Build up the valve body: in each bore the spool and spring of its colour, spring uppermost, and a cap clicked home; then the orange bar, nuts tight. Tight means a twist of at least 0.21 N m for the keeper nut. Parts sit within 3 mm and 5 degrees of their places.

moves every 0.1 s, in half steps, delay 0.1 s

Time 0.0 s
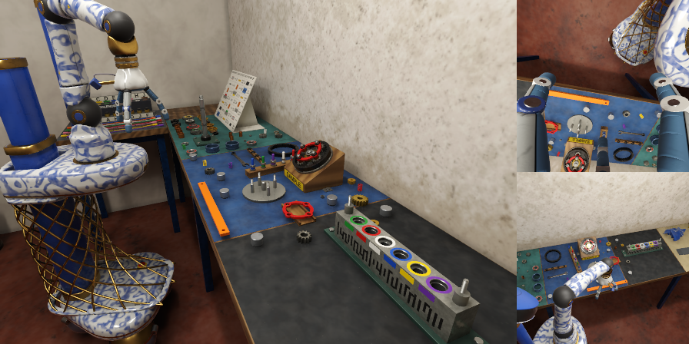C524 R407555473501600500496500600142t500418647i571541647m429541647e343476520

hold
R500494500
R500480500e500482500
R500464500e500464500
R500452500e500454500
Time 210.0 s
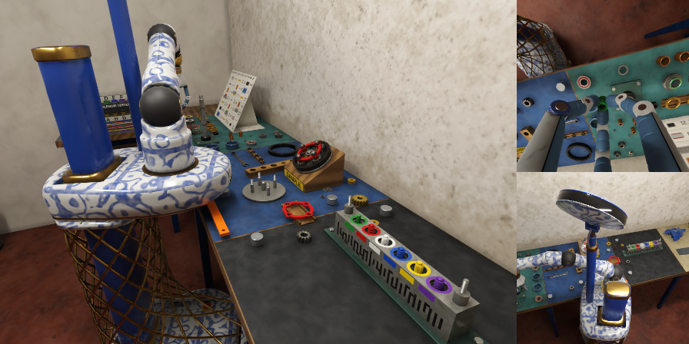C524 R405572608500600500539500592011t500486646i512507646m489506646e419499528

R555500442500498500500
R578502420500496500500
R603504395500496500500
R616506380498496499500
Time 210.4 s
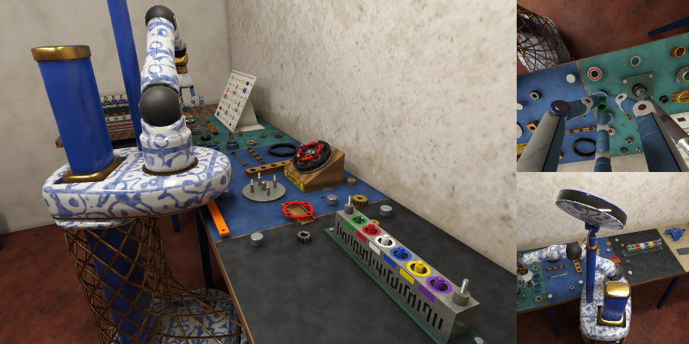C524 R418572595500600501537499593011t500486646i512507646m489506646e426482516

R622506374498494499500
R624506372498494499500
R624506372498496499500
R624506374496496499500
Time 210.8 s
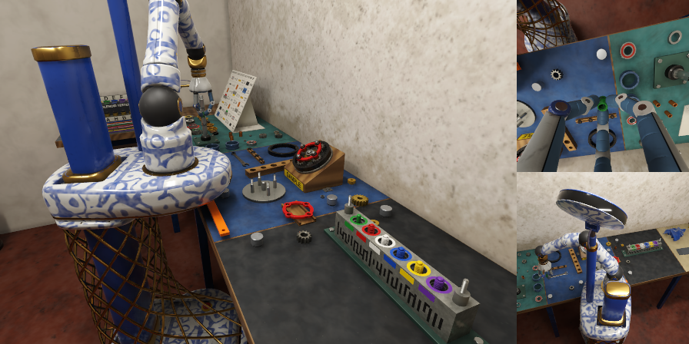C524 R443574569500600501534499594011t500486646i512507646m490506646e436469497

R624506372496494499500
R622506372
R620506371498496499500
R618508371498494499500
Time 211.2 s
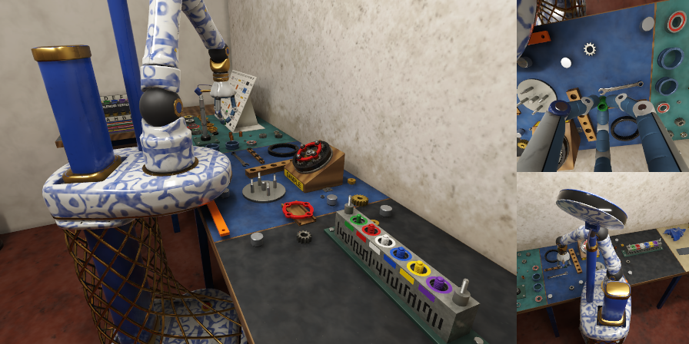C524 R468576542500600501531500595011t500486646i512507646m490506646e442463482

R619508367t500506497m505496497
R611508373499496498500
R570504420
R527500470
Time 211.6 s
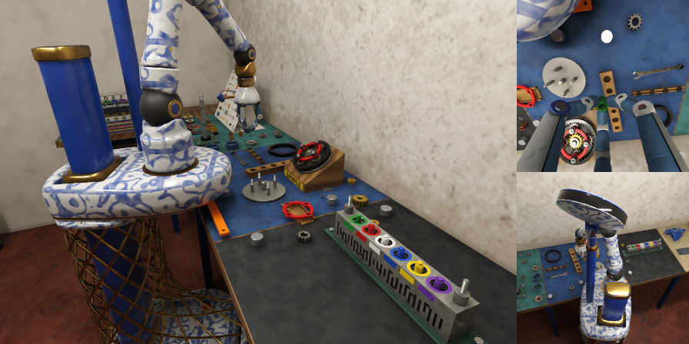C524 R491578516500600501528499596011t500486646i512507646m489506646e446462474

hold
hold
R502500501498500499500
hold
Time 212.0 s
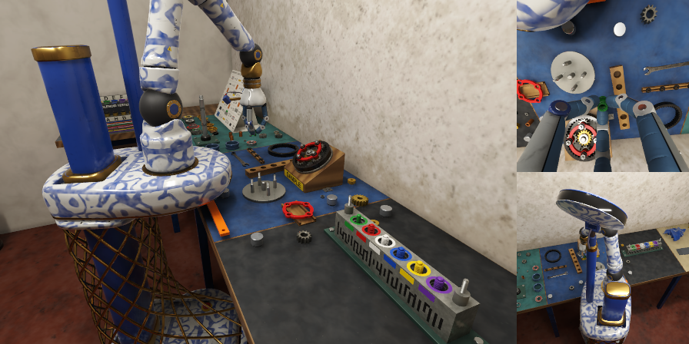C524 R492578514500600500528500596011t500486646i512507646m489506646e446462475

R524502471500498500500
R570504420500496500500e518504495
R604508377500496500500e533506494
R612508365500496500500
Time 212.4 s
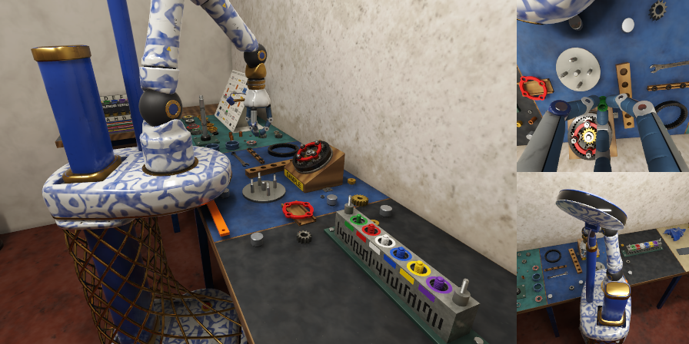C524 R499578507500600500526500597011t500486646i512507646m489506646e448462474

R607508359498496499500
R600508353498496499500
R595510348498496499500
R588510344501494498500
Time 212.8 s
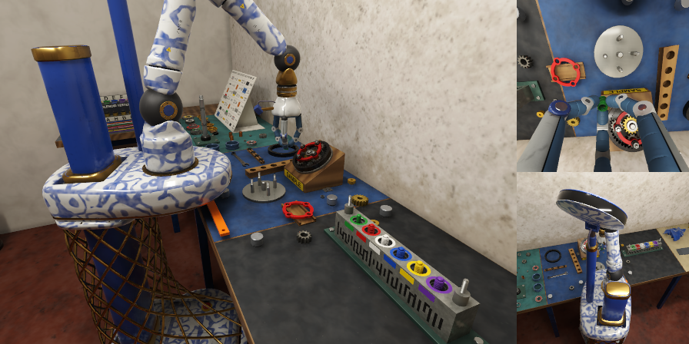C524 R521580478499600500523500597011t500486646i512507646m489506646e460465472

R584510343499494498500e577532467
R583510340499496498500e581540462
R579510347498496499500
R574510358499496498500
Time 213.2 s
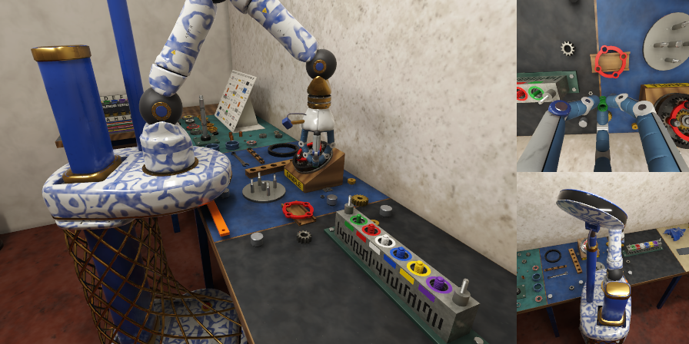C524 R540582442500600500519500598011t500486646i512507646m489506646e480474462

R565508377499496498500
R553508398
R540506422501498498500
R527506445501498498500
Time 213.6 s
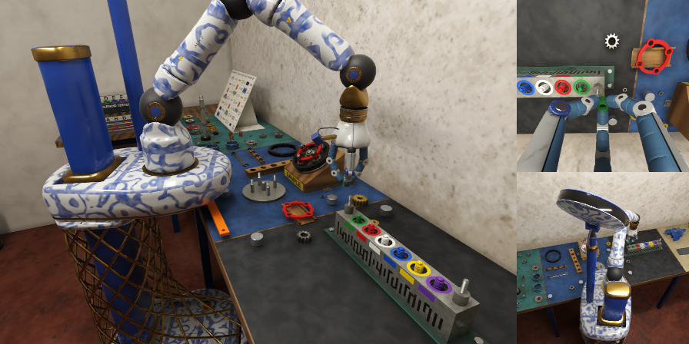C524 R552583420499600500517500599011t500486646i512507646m489506646e489482453

R518514465
R512528478
R509538488
R504538495e516520500
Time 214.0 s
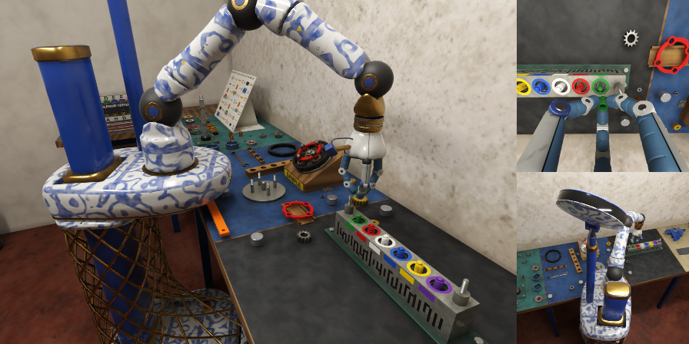C524 R556587411500600500516500599011t500486646i512507646m489506646e495489447

R501528498
R498514499498498499500
hold
Ri493496496m506497497
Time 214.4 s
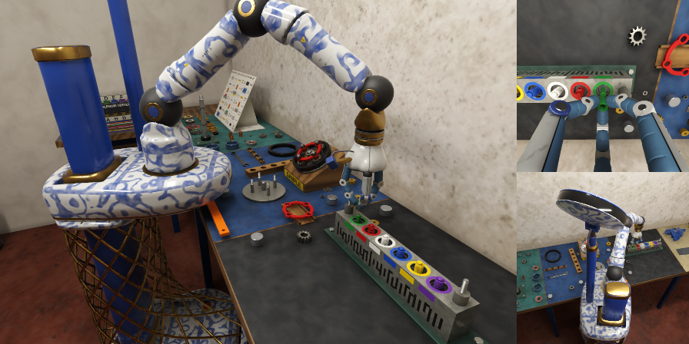C524 R556592410500600500515500599011t500486646i512507646m489506646e497490448

hold
hold
R501510502
R501520502
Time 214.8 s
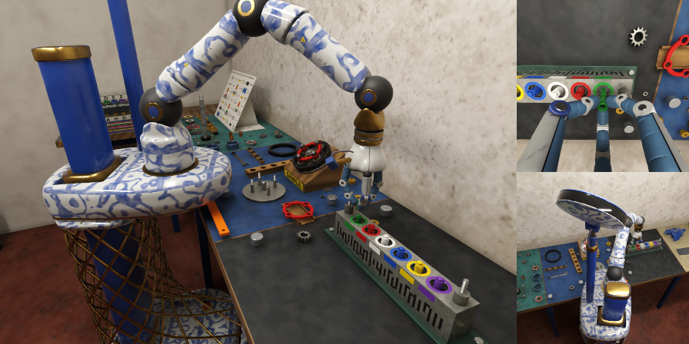C524 R556592410500600499515500599011t500486646i512507646m489506646e497490448

R501526502
R500524500
R498514499
R498504499
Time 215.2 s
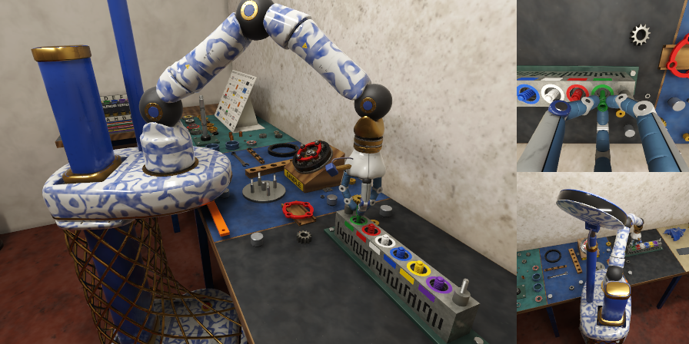C524 R557598411500600500515500599011t500486646i512507646m489506646e498493447

hold
hold
R500510500
R500520500
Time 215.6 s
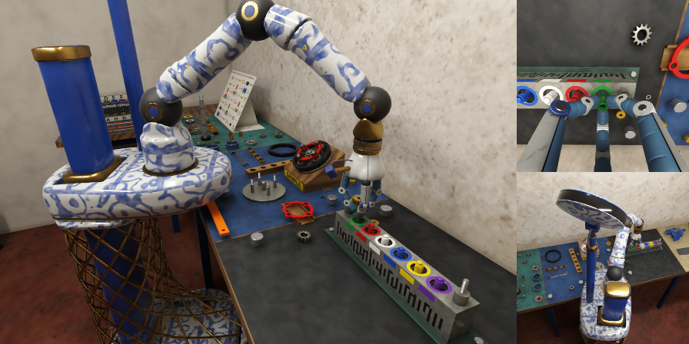C524 R557598411500600499515500599011t500486646i511507646m489506646e499493447

R500522500
R500516500t500504498i495497497m505498498
R500508500t500501499i498499499m502499499
Rt500499500i501500500m499500500
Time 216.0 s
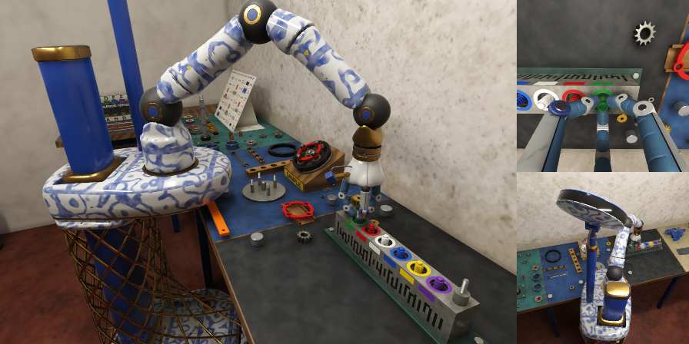C524 R557602411500600499515500599011t500486646i512507646m489506646e500495447

Rt500499500i501501500m499501500
Rt500498500i502501500m498501500
Rt500498500i502501500m498501500
Rt500498500
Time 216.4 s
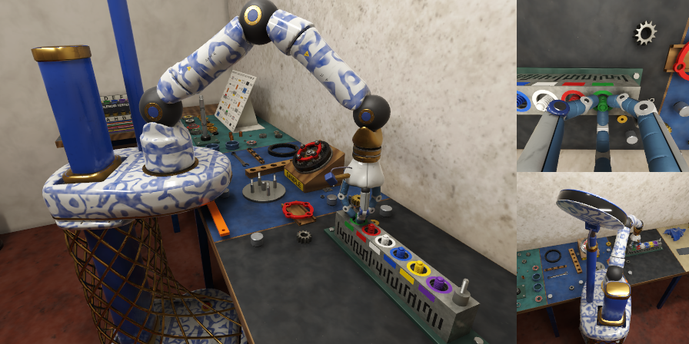C524 R557602411500600499515500599015t500484646i513508646m487507646e500495447

Rt500499500
hold
Ri501500500m498501500
Rt500499500
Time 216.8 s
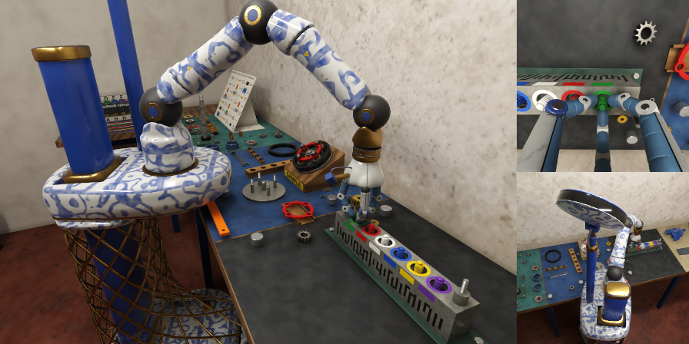C524 R557602411500600499515500599019t500482646i515509646m485509646e500495447

Ri502501500
Rm499501500
R500496500
R500476500t500499501
R499452502t500496501i503502501m497502501
R495432509t500491500i508504500m492505500
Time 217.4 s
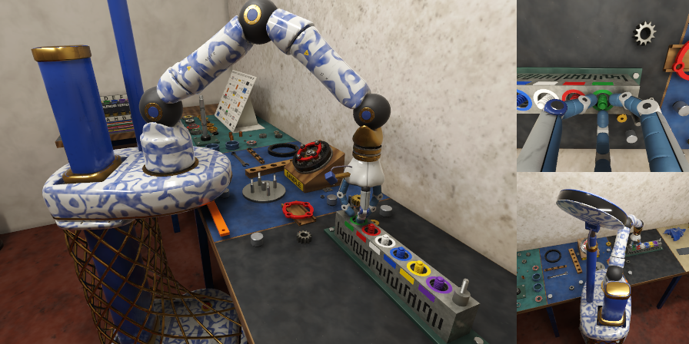C524 R557599411500600499515501599022t500481646i516510646m484509646e498492447

R491428516t500497500i503501500m497502500
R484446527t500494500i505503500m494503500
R480472536t500494500i505503500m494503500
R481490538
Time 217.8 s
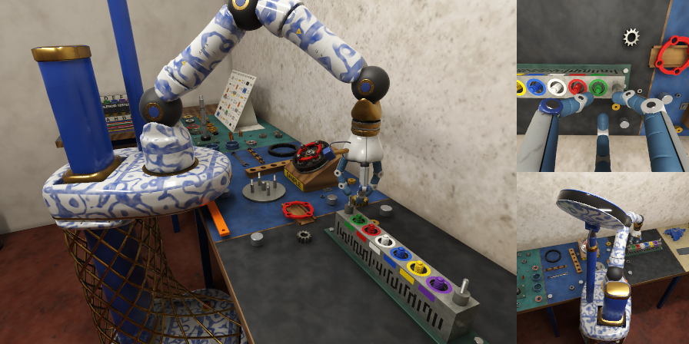C524 R555587414501600499515501599033t500476647i521512646m479512646e493486450

R479498540e487484525
R470502558e478476535
R456504585e465468544
R444506605
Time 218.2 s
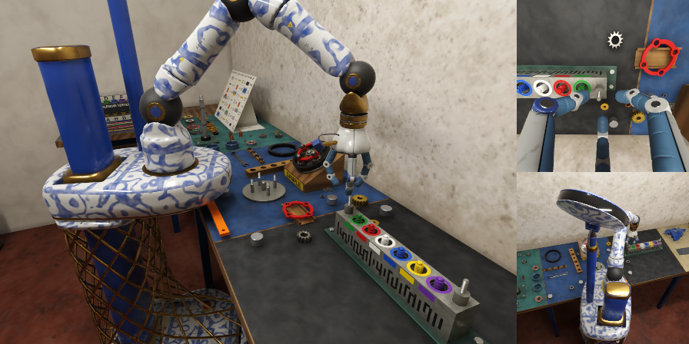C524 R549586426501600500515500599045t500469647i526515646m473515646e487479458

R438508612
R437510616
R439512616
R439514616
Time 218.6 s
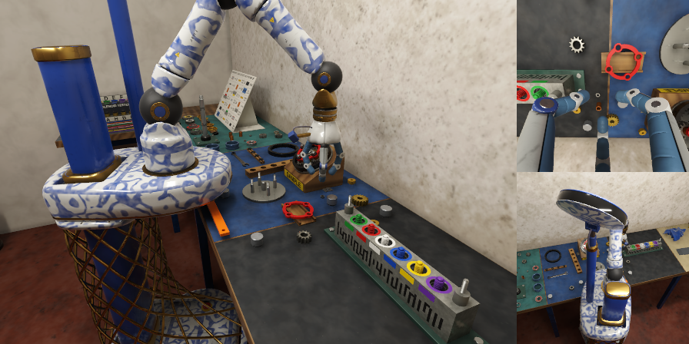C524 R536589450501600500515500599045t500469647i526515646m473515646e476472467

R437514616
R435516615499502502500
R434514613e461490545
R431514610e461492543
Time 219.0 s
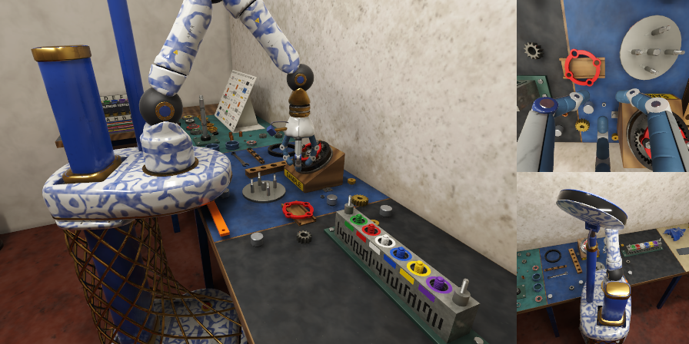C524 R525592471501600499516501599045t500469647i526515646m473515646e470470474

R425514608502500501500e460492539
R422516605
R422516603
R422514605
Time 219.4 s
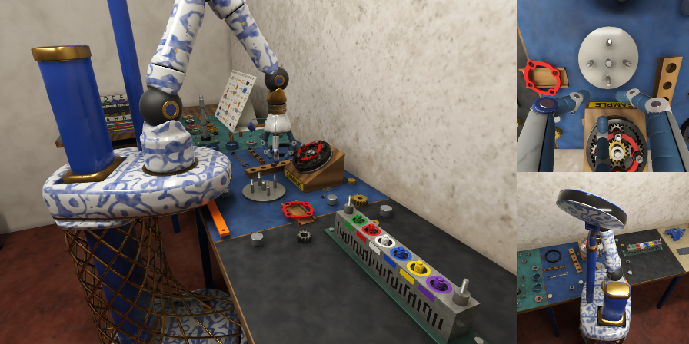C524 R510595494501600499516501599045t500469647i526515646m473515646e461468483

R420514605
R420516605
R420516603
R418516602
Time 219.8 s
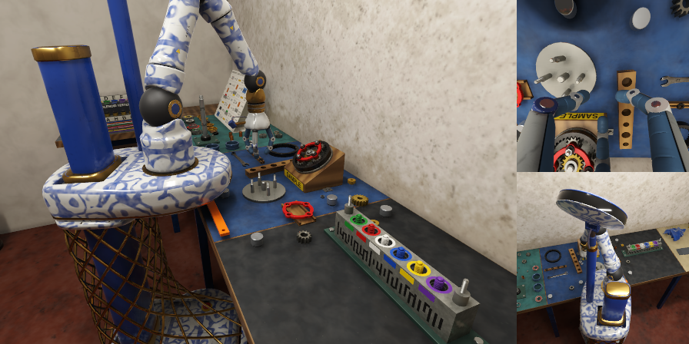C524 R491599519500600499516501599045t500469647i526515646m473515646e452470494

R413514599
R407514591
R400516585e444518545
R395516579
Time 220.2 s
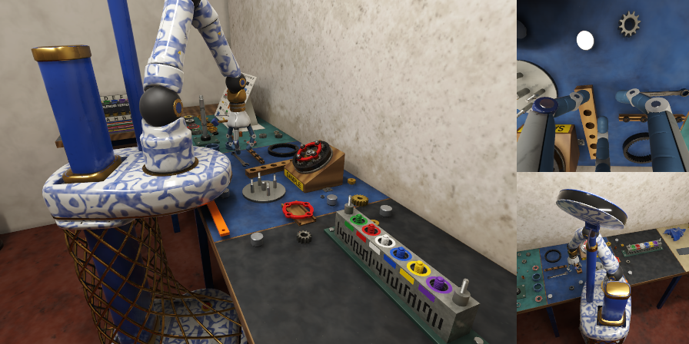C524 R475601536500600499516501599045t500469647i526515646m473515646e445473501

R393516572
R392516568
R390516569502502501500
R388516569
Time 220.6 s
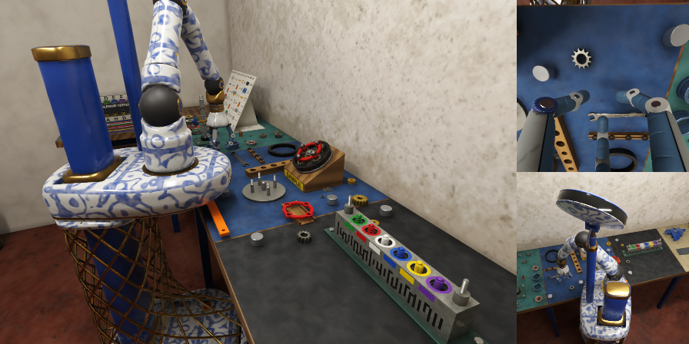C524 R450605554500600499517501599045t500469647i526515646m473515646e429478511

R393514566500500500500
R405512559
R420512549
R445508535
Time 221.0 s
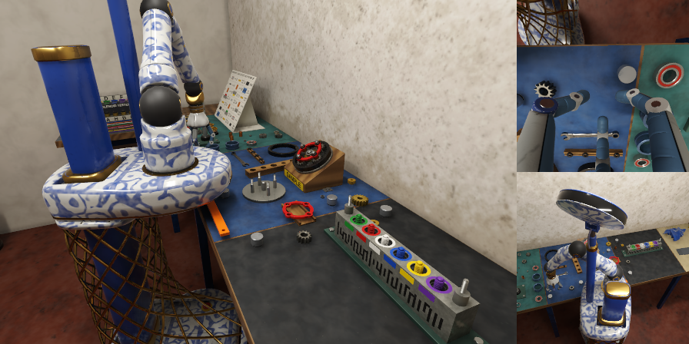C524 R428608568501600499517501599045t500469647i526515646m473515646e418485517

R465504523
R483502510
hold
hold
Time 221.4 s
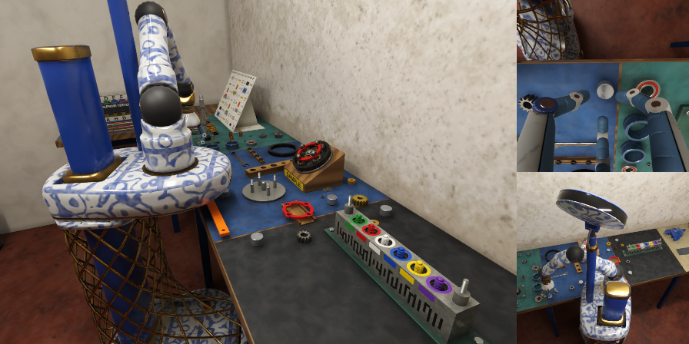C524 R421609572500600499517501599045t500469647i526515646m473515646e416487518

hold
hold
R498516501
R495532503
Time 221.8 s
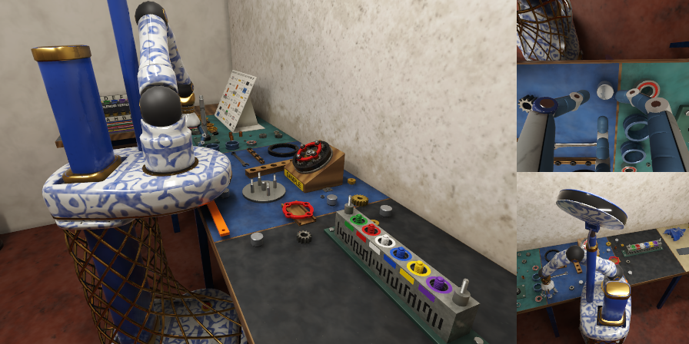C524 R421610572500600500517500599045t500469647i526515646m473515646e416487519

R495542503e490528520
R497542503t500503500i498499500m502499500
R498536499t500505498i494497498m506497498
R500526500t500517494i480488491m521488491
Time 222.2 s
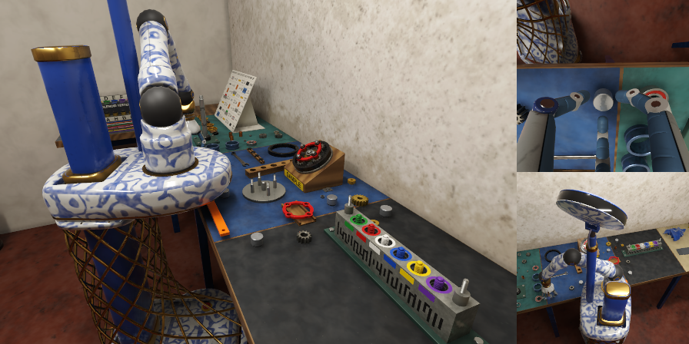C524 R421619572500600499517501599041t500472646i524514646m475514646e414493523

R500512500t500502499i498499499m503498499
Rt500511496i486492494m514492494
Rt500494503i506504503m495504503
Rt500509497i488494495m512493495
Rt500522489i473485483m528484482
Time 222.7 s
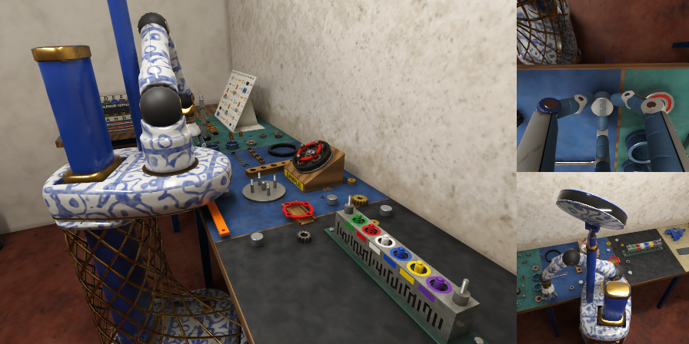C524 R421620573500600500517500599031t500476645i520511645m480511645e414494524

Rt500534479i461478467m539478466
Rt500532480i463479468m538479467
Rt500531480i464479469m537479468
hold
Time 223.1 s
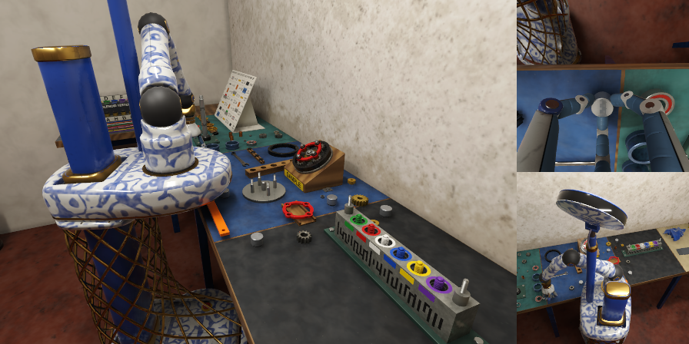C524 R421620573500600500517500599026t500479644i518510644m482510644e414494524

Rt500530481
hold
hold
R502474499
R505450497
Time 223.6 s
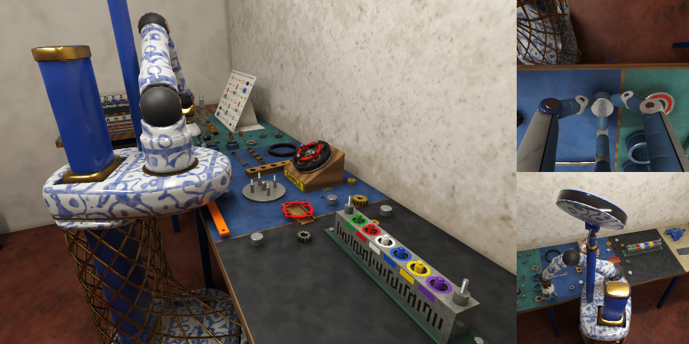C524 R421619573500600500517500599025t500479644i518510644m482510644e415493523

R522436481
R543438464
R572448441
R593462424
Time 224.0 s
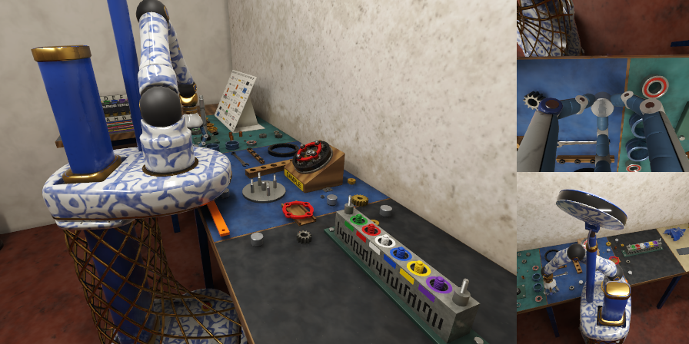C524 R427608567500600500517500599025t500479644i518510644m482510644e417485517

R602470416
R602472416e548460453
R591476423
R578480436
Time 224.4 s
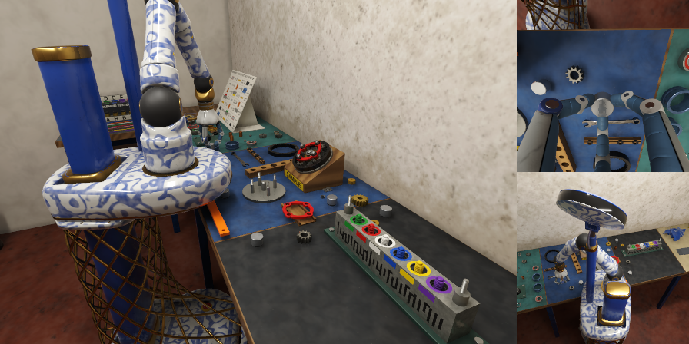C524 R450601548500600500517500599025t500479644i518510644m482510644e431473504

R556486453
R537490471
R518494486
hold
